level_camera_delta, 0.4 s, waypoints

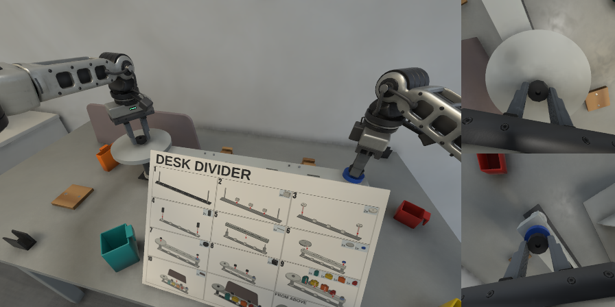R 323 337 375, 0 100 0, -58 0 -82, 33. L -281 339 513, -1 100 0, -74 0 -67, 32. Base. Head 14 38. Camera 1249, 0 62 79, 100 0 0

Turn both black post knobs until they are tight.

R501500500500500500490 L500498500500521500494 B500500500
